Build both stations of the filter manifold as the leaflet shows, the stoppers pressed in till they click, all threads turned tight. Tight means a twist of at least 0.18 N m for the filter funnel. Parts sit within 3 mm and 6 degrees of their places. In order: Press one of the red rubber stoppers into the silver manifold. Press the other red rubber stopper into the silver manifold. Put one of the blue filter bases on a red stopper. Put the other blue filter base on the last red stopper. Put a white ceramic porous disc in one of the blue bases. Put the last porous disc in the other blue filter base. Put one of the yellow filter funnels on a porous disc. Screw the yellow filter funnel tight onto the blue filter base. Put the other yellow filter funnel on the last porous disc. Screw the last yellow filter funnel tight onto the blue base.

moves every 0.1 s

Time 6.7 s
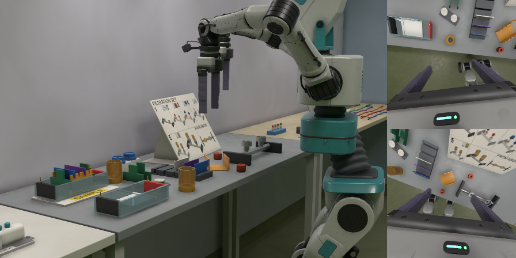C509 R529545799500600500531500595128e589490842 L514552700500600500531500595128e563478643

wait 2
L500499499
L499498497501499501500
L498496494501497501500
L498494492501496502500
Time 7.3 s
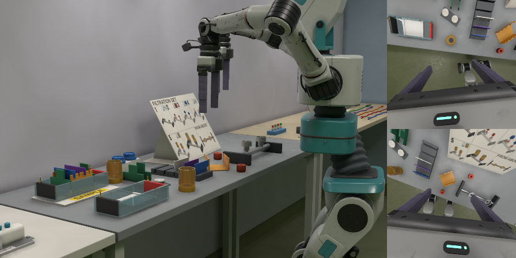C509 R529545799500600500531500595128e589490842 L513551698499600501529499596128e564479641

L497493491502496502500e509499493
L497492488502495502500e511499492
L497490487502494503500e512501490
L497490485503494503500e514503488
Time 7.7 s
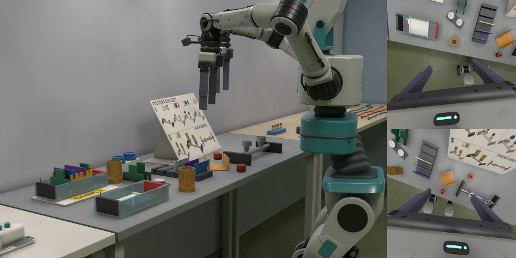C509 R529545799500600500531500595128e589490842 L512548693495600504522497598128e568479637

L498490484504493503500e515504486
L498489483504492503500e516505485
L498489482505492503500e517506484
L499489481506492503500e517509484
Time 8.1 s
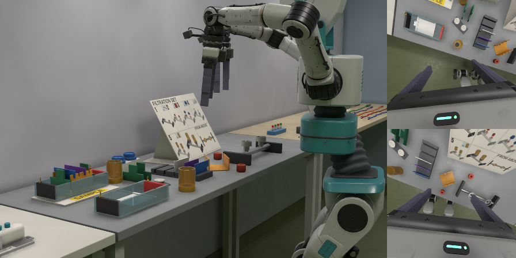C509 R529545799500600500531500595128e589490842 L511543686489599510511491599128e575482631

L500489481506492503500e518511483
L500490482506492503500e517513483
L501492484507492503500e516515483
L501493485508492503500e516518483
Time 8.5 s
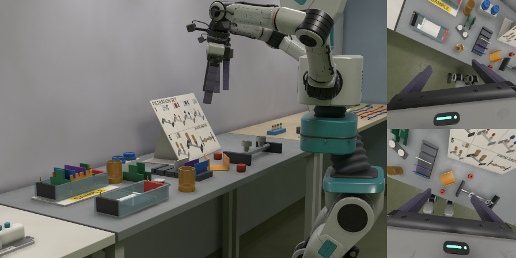C509 R529545799500600500531500595128e589490842 L511539679484597518501482598128e583488623

L501494487509493502500e515520484
L501495489510494502500e512522485
L501496492510494502500e510524486
L501497495510495501500
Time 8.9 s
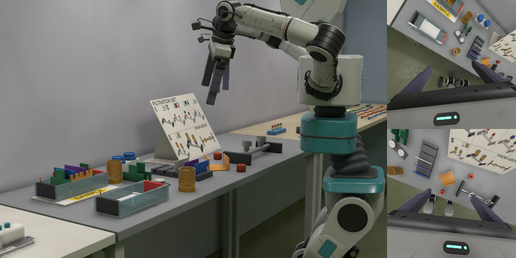C509 R529545799500600500531500595128e589490842 L512536673477592532490465593128e589498616

L501498499511497501500
L500498503511498501500e501528490
L500497506510499501500e498528492
L500497510510500501500e494526495
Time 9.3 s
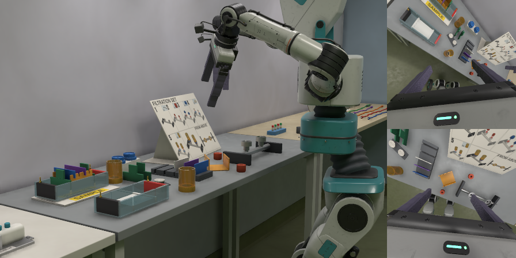C509 R529545799500600500531500595128e589490842 L512535674474585546488450585128e589510611

L499496514509501501500e491527496
L499496517508502501500e486523499
L499496520508504501500e485522500
L499497522506505501500e482520502
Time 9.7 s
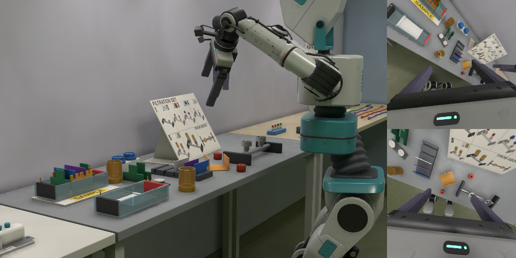C509 R529545799500600500531500595128e589490842 L511533680474578557491440579128e584521611

L500499523504506500500e479515504
L500502525502507500500
L500505525500507500500
Re500500500 L501508525498508500500e478504509
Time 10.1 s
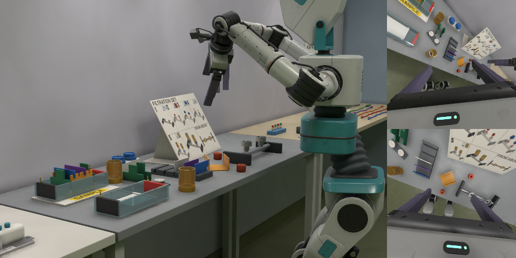C509 R529545799500600500531500595128e589490842 L511534691479575563498435576128e574527614

L501510525496509501500e480499510
Re500500500 L502512526493509502500e478495511
L503513524492509502500e481492512
L503511519492508502500e483490511
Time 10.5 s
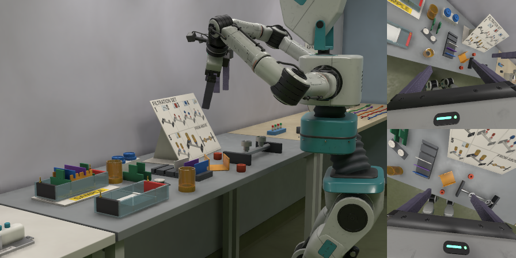C509 R529545799500600500531500595128e589490842 L512539703487580558511443581128e565525618

L502511516491507502500e484488511
L502510513490506503500e486485511
L501509510489506504500e487485511
L501508507489505504500e490483510
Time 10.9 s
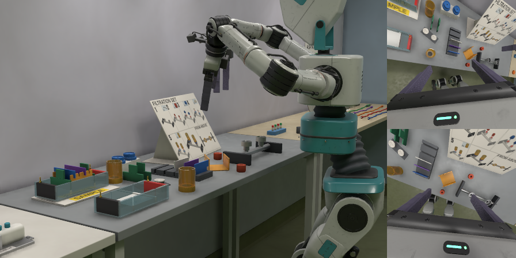C509 R529545799500600500531500595128e589490842 L513543709489588546522457587128e558519623

L500507504489504504500e493481509
L499505502490503504500e495480509
L498505499490503504500e496483508
L498504497490502504500e498483507
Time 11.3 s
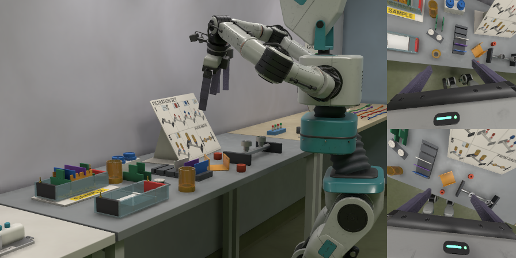C509 R529545799500600500531500595128e589490842 L513546710485594532529473592128e556511627

L498503495491501504500e499483507
L497501495491501504500e500484506
L497501494492501503500e501484506
L497500493493500503500e503486504
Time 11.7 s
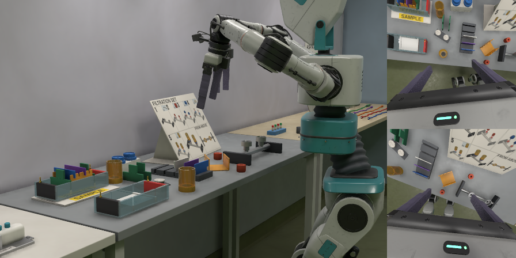C509 R529545799500600500531500595128e589490842 L511547707481596519532487594128e556504630

L497499493494500503500e503487504
L497500493494500502500e502490503
L498500494495500502500e502492503
L498499495496499502500e502493502
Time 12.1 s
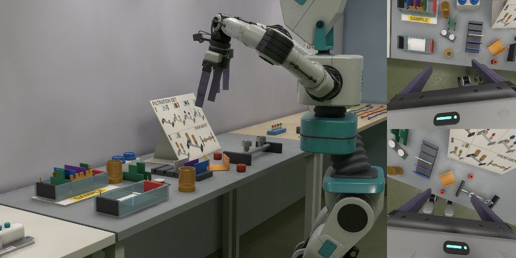C509 R529545799500600500531500595128e589490842 L510547704477597511532497595128e557499631

L499499496e502495501
L499500497498500501500
hold
hold
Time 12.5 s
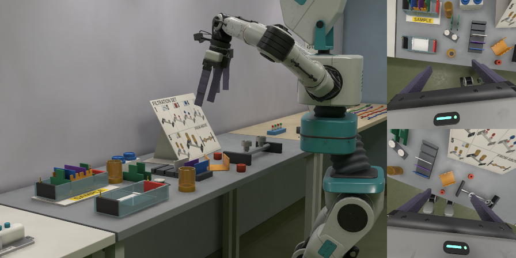C509 R529545799500600500531500595128e589490842 L510547703475597508531500595128e557498631

hold
R502506497500499500460
R505514494500498500460
R510526489500496500460
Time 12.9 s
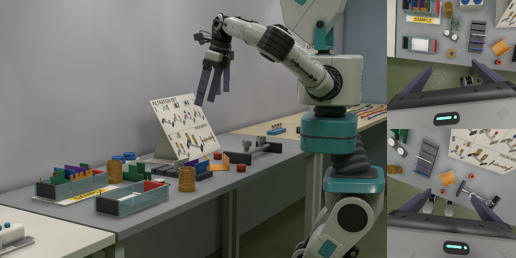C509 R530548798500600500530500595128e589491843 L510547703475597508531500595128e557498631

R515537484500494500500
R518546481500493500460
R519550478500493500460e494514503
R520552477500492500500e492514500
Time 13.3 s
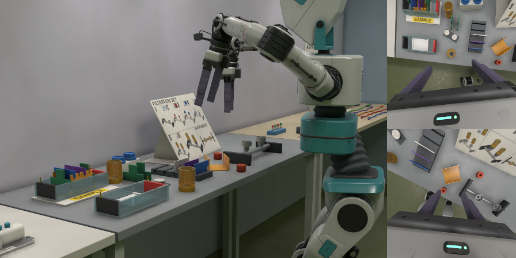C509 R537567789500600500520500598057e587497846 L510547703475597508531500595128e557498631

R520552478500492500500e489517498
R519552479499493500500e487519495
R517552480499493500500
R514549485500495500500
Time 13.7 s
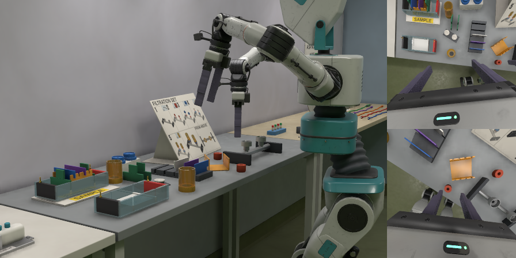C509 R545590780500600500509500600056e581505844 L510547703475597508531500595128e557498631

R509543491500497500500
R504531495499498500500
R501519498
R500509500
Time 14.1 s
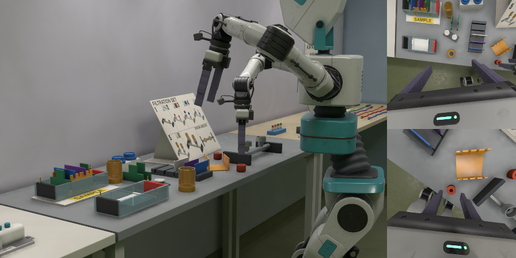C509 R548605777500600500505500600056e578513842 L510547703475597508531500595128e557498631

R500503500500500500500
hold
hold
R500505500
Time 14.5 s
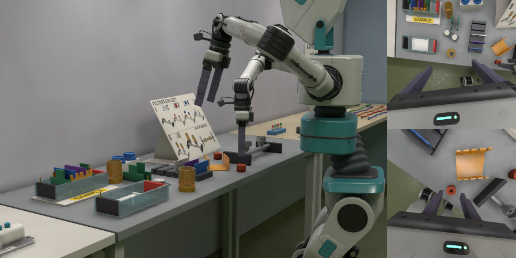C509 R548606777500600500505500600056e578513842 L510547703475597508531500595128e557498631

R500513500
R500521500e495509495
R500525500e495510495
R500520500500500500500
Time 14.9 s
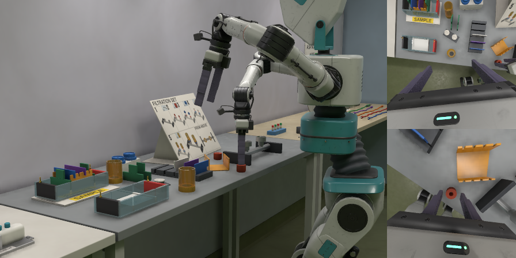C509 R548615777500600500505500600056e576517840 L510547703475597508531500595128e557498631

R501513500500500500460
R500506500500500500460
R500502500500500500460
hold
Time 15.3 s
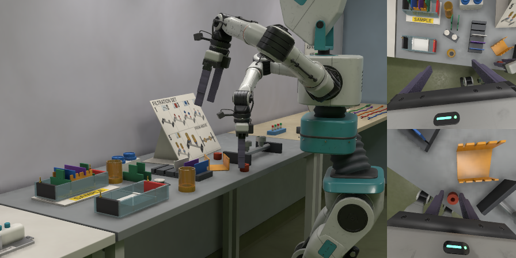C509 R548617778500600500505500600049e575519840 L510547703475597508531500595128e557498631

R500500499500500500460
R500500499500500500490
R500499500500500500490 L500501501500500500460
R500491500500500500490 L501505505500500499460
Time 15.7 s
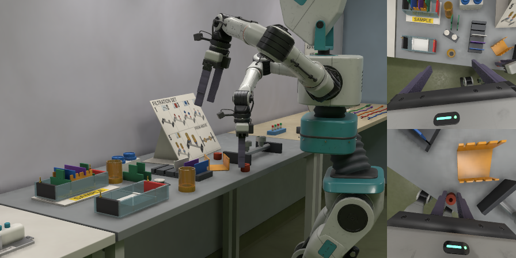C509 R548617777500600500505499600031e575519840 L510547704475597508531500595128e557498631

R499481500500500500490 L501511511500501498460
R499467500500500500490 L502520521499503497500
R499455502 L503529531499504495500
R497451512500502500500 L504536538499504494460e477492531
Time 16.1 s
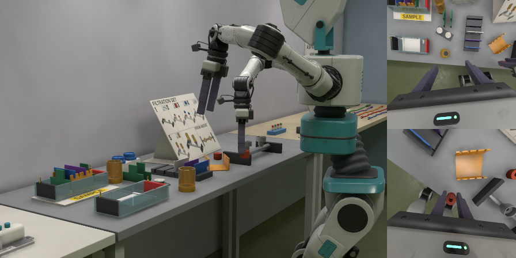C509 R548601778500600500506500600031e578512842 L511557714482598507535500594078e552496638

R495456523500503500500 L504540542498504494468
R491469537500505500500 L504542543498505495500
R489483546500506499500 L504542543498505494500
R490493538500505499500 L504541543498505494500
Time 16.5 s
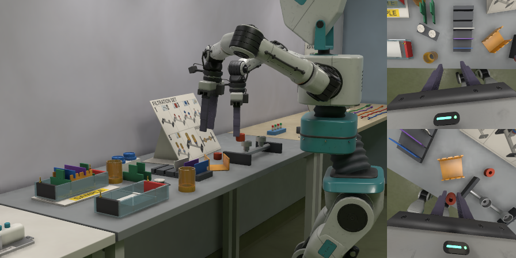C509 R544589795500600500513500599031e588506852 L513576733492600504542500591056e540496656

R494498525500504500500e511499510 L505541543498505495500e478511549
R497500511 L504538539498504495500e483512546
R499500503 L503532534499504496500
R499500500501500500500 L502523524499503497500
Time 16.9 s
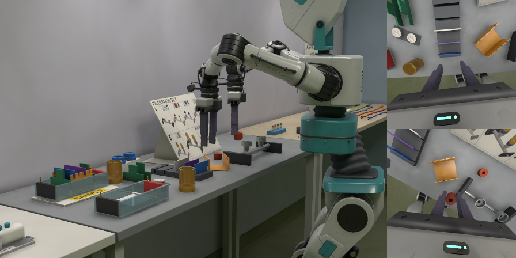C509 R543589799500600500516500599031e591506855 L514590748498600501547500588056e531502677

R500500500 L501514515500502498500
L500506507
L500501502
hold
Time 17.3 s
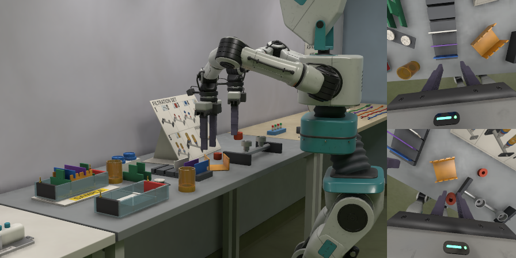C509 R543589799500600500516500599031e591506854 L515594752500600500549499587056e530504682

hold
R504500507499502500500
R509500517499504500500
R516500533500507500500
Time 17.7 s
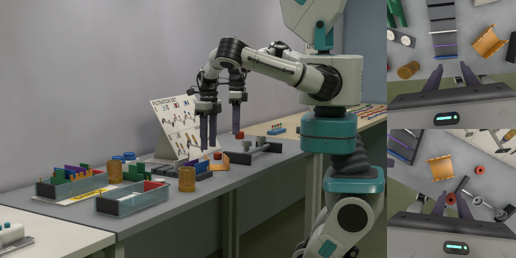C509 R545589804500600500520500598031e594507858 L515594752500600501549499587056e530504681

R523501546500510500500
R526501551500512500500e547505529
R525501549500511499500e546505524
R519500537501508499500
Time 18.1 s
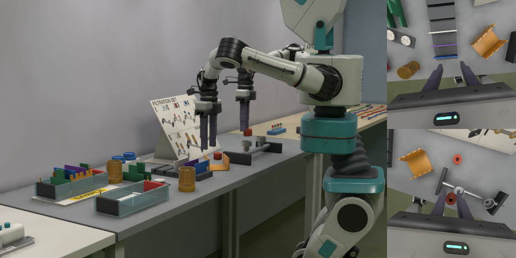C509 R556589826499600499536501593031e614509870 L515594752500600501549499587056e530504681

R512500523501505499500
R505500511
hold
hold
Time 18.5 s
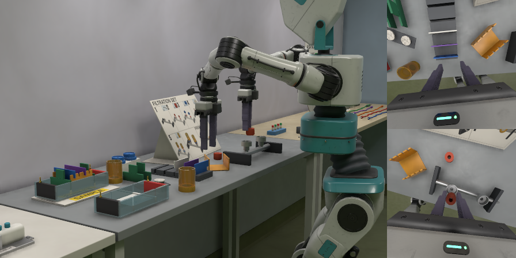C509 R558589830500600500538500592031e619511872 L515594752500600501549499587056e530504681

hold
R494505502
R489511504501501500500
R491518504
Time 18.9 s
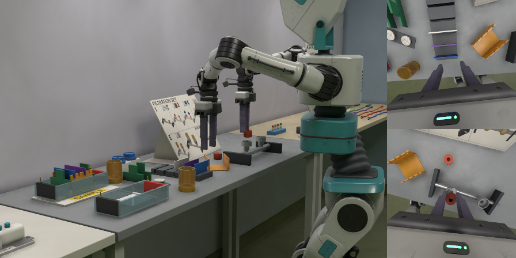C509 R555592831500600500539499592031e617512872 L515594752500600501549499587056e530504681

R496522502500500501500
R499519501
R500513500500500500525
R500507499500500500500
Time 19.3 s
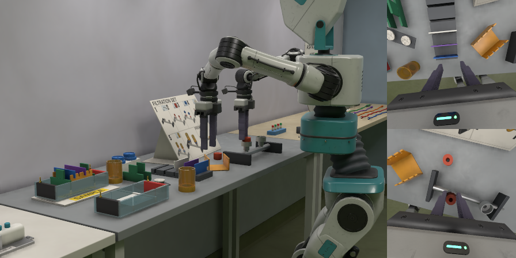C509 R554600831500600500539500592032e615515872 L515594752500600501549499587056e530504681

hold
hold
hold
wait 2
R503499499
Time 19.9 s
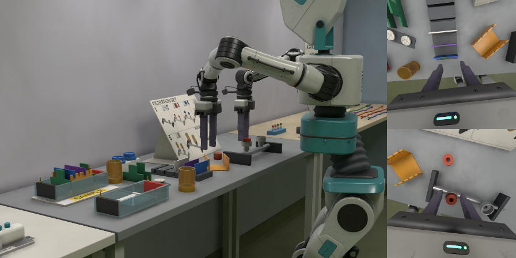C509 R555600831500600500539500592056e615515872 L515594752500600501549499587056e530504681

R507500498
R508500497
R507500497500500500460
R505500498500500500460
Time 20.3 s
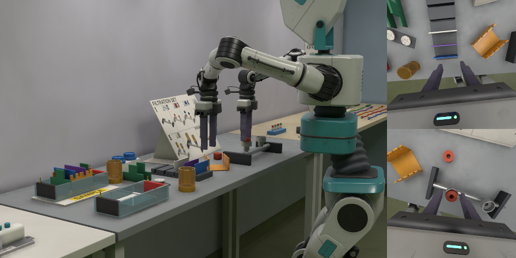C509 R558600830499600500539500592056e617515873 L515594752500600501549499587056e530504681

R502500500500500500460
R500500500500500499460
R500500500500500499490
R500500500500500500490
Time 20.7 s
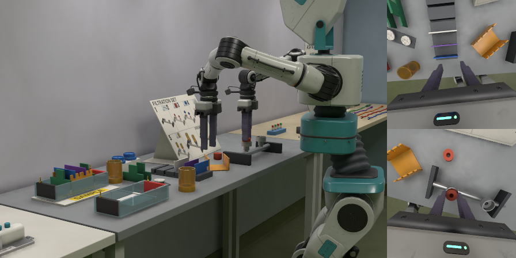C509 R558600830500600500539500592036e617515873 L515594752500600501549499587056e530504681

R500500500500500500490
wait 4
R500503500
R500505500499500501500
R500507500
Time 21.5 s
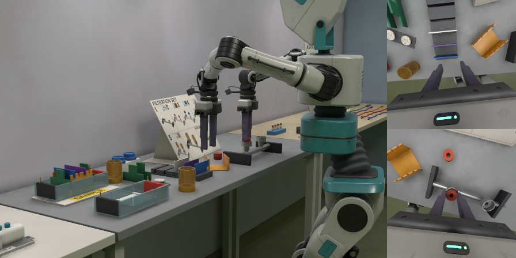C509 R558600830499600500539500592036e618515873 L515594752500600501549499587056e530504681

R500510500e498500499
R500512500
R500514500
hold
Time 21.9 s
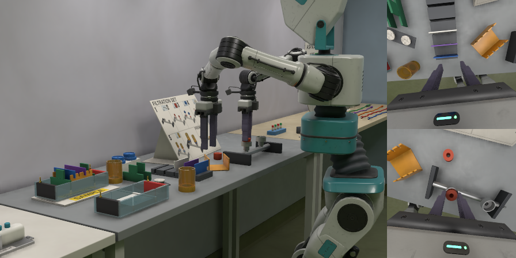C509 R558600830499600500539500592036e618515873 L515594751500600501549499587056e530504681

R500513499
hold
hold
R500506499
R500501499
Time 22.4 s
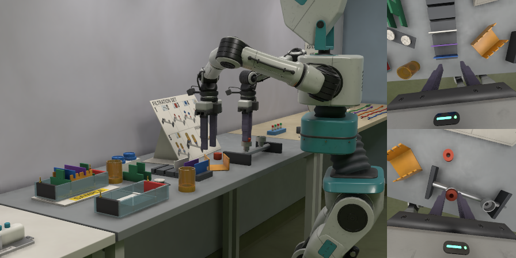C509 R558600830499600500539500592036e618515873 L515594752500600501549499587056e530504681

R500499499
R500498499
R499497499
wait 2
R500497499500500500520
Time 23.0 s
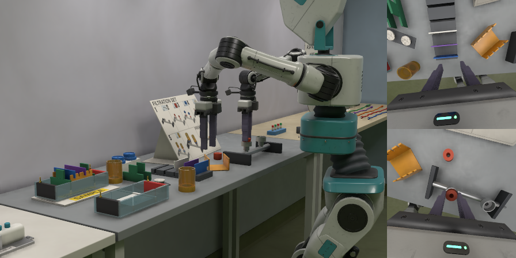C509 R558600830500600500539500592036e618515873 L515594752500600500549499587056e530504681

hold
hold
hold
hold
hold
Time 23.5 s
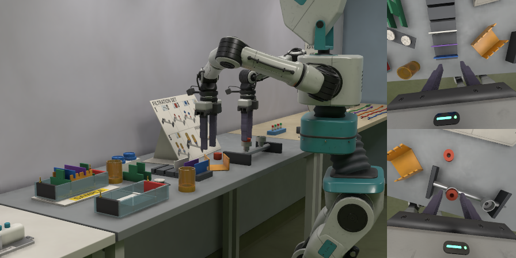C509 R558599830499600500539500592056e618514872 L515594752500600501549499587056e530504681

R500497500 L498500496500499500508
R500488500 L495500490499497500500
R495482491500499500500 L489500478499493500500
R487482474500496500500 L482500464500488501500e504499471
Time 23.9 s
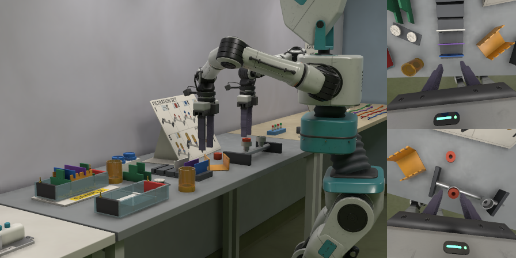C509 R557594827499600500538501593056e617513872 L511594745500600500542500591063e530504677

R478487458500494500500 L477501453500484500500e507499463
R473495447500492500500 L474500447500482500500e509501460
R471501442500491500500 L472500444500482500500e511503460
R470502440500491500500 L472500444500482500500e512505463
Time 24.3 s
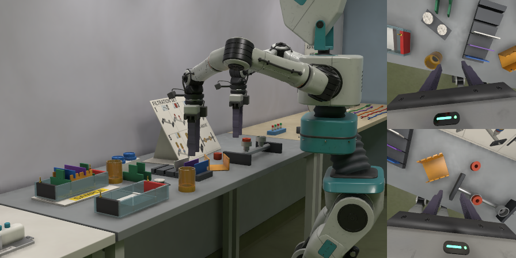C509 R545592804500600500526500597056e597508860 L500594721500600500516500599064e534505660

R469502440500491500500 L473500444500482500500e511512465
R470503441499491500500 L473500444499481500500e511515468
R469502441499491501500 L472501443499481500500e511514473
R469502441499491501500 L472500444499482500500e511508479
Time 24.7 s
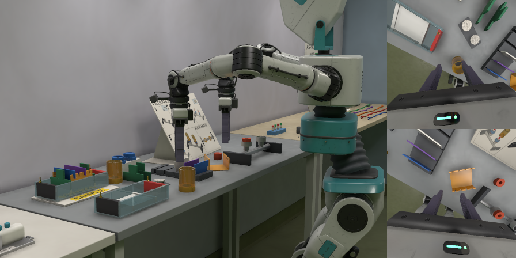C509 R531593777500600500512500599056e577509839 L487594696500600500487500599064e539511646

R470502443500491501500 L472500444499482500500e509509483
R472502448500492501500 L472500444499481501500e507513485
R477502457499494501500 L474501446499482501500e504512490
R485501471499496501500 L476500451500484500500e501508496
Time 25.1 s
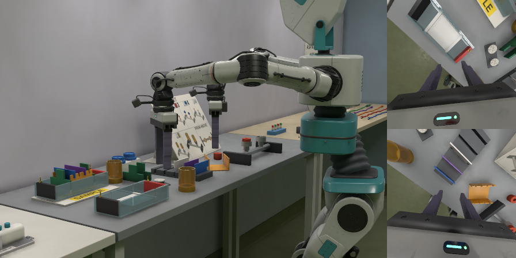C509 R521594757501600500502500600056e567513816 L477594675500600500463500593064e542515640

R491501486500497501500 L480499461500487500500e499502501
R495500496 L487500474499491501500e499501501
R499500500 L492499486499495501500
hold
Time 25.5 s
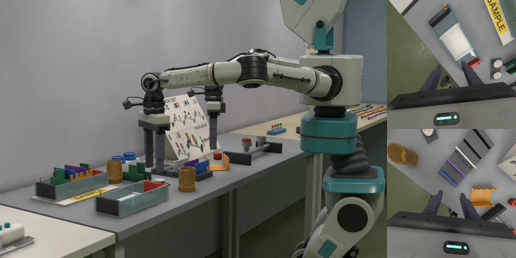C509 R519594753500600500500500600056e566515811 L470594662500600500449500586064e542517640

hold
hold
L500500500
B499500496
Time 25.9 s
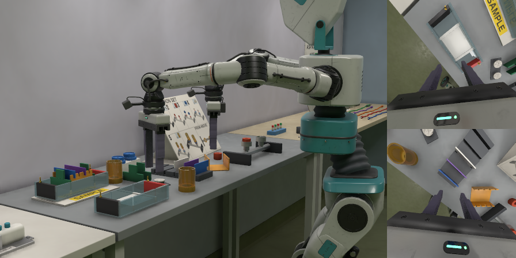C509 R519594754500600500500500600056e566514811 L471594662500600500450500586064e542517640

B496500483
R500500500 B492500465
R500500501 L500500502 B489500449
L500500502 B487501440
